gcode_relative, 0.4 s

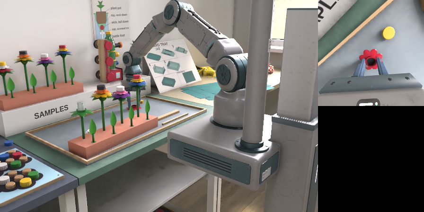R 674 -116 804, -1 0 -100, -51 -86 0, 33. Base. Camera -442 908 1267, 65 -70 -30, -74 -68 -1

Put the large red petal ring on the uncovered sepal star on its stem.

G91 G1 X2.2 Y19.3 Z42.3 A-0.1 B0.4 C-0.7 S30.2
